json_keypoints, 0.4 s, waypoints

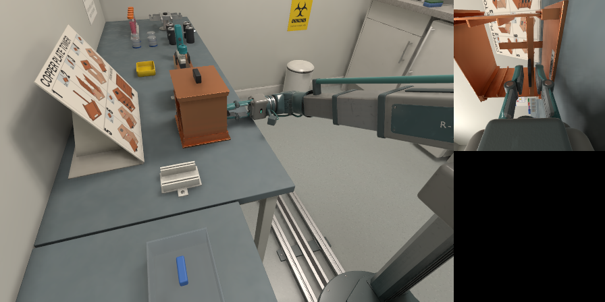R 393 -599 46, 100 1 0, 0 0 -100, 20. Base. Camera 583 58 480, -21 -72 -66, -96 28 0
{"arm": {"points": [272.6, -600.1, 46.0, 392.5, -599.1, 66.2, 392.6, -599.1, 26.2]}, "base": [0.0, 0.0, 0.000]}

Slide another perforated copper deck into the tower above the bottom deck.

{"arm": {"points": [238.0, -627.4, 91.5, 359.6, -626.3, 89.8, 352.5, -626.3, 50.5]}}
